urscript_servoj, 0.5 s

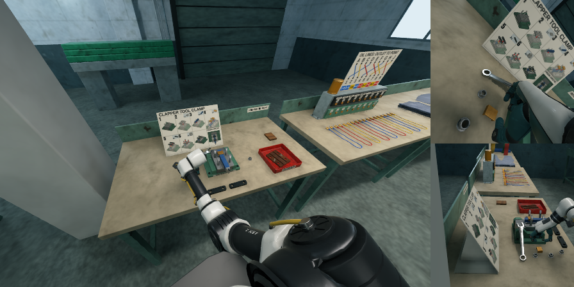R joints 27 -3 72 -17 -64 16, 590 -249 902, -2 -9 -100, 97 -25 0, 23, tips 16 20 107, 17 73 107, 6 44 74, -10 40 66, -21 39 60. Torso joints 456. Base. Camera 64 -48 1568, 64 -41 -65, -53 -85 0
servoj([0.4688, -0.0492, 1.2552, -0.3002, -1.1213, 0.2738])
rq_move(194)
set_thumb([0.016, 0.020, 0.107])
set_index([0.017, 0.073, 0.107])
set_middle([0.006, 0.044, 0.074])
set_ring([-0.010, 0.040, 0.066])
set_little([-0.021, 0.039, 0.060])
set_torso([0.456])
set_base([0.000, 0.000, 0.0000])

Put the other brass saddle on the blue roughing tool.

servoj([0.4603, -0.0470, 1.2019, -0.3075, -1.0612, 0.2941])
set_base([0.000, 0.000, -0.0001])
